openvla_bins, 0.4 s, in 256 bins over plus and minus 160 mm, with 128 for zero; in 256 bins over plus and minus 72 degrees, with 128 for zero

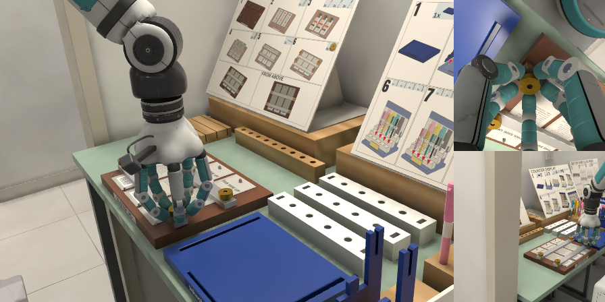R -79 88 690, 8 92 38, -25 -35 90, 28, tips 0 -22 146, 21 -7 147, 13 18 147, -13 17 146, -21 -7 147. Base. Camera 392, -9 -92 -39

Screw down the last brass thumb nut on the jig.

128 128 128 122 56 97 46 128 128 128 128 128 128 128 128 128 128 128 128 128 128 128 128 128 128
